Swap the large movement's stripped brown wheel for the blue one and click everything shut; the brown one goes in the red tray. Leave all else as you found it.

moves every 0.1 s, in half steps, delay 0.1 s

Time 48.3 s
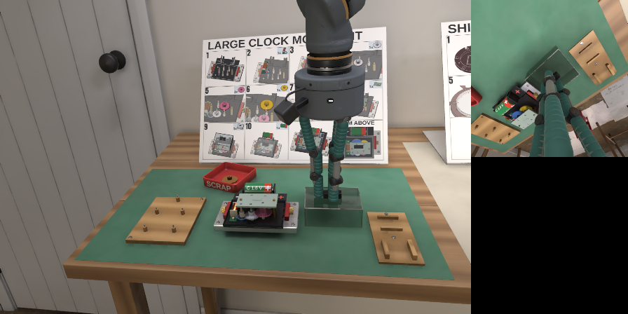C524 R531582387500600501598500482015e540453365

R497470499
R486450499
R464434498
R440436496
R421450496
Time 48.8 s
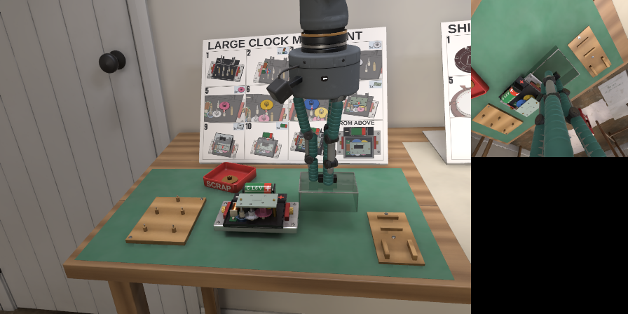C524 R527572386500600501598501482014e541447358

R409466496
R404478494
R411494495
R428510496
R455524499
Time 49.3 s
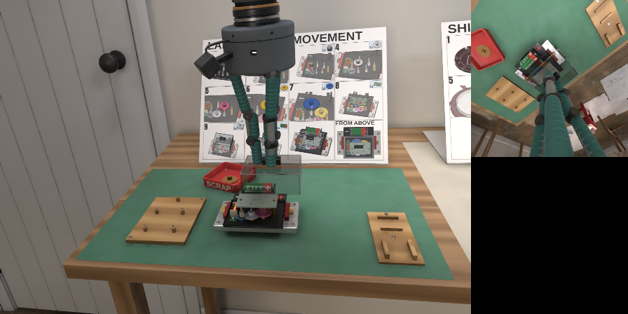C524 R506563385500600500598500482014e529448351

R479532501
R497534502
R503528501
R502516499
hold
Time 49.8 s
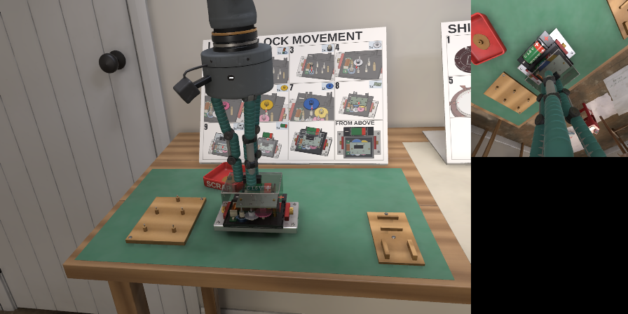C524 R498571384500600500598500482014e523453354

R500500500
hold
hold
R501504502
R501508502
R501514502
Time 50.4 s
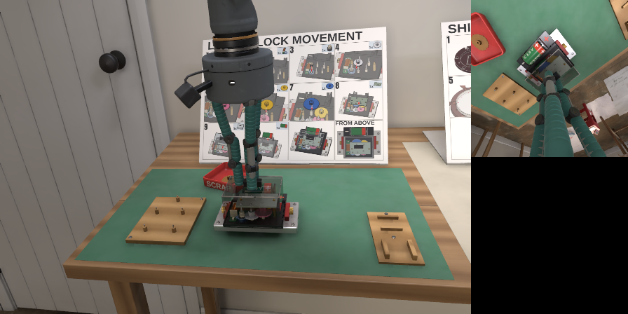C524 R498572384500600501598500482014e523453354

R500518500
R500518500500498500500
R500514500
R500506500500500500500
hold
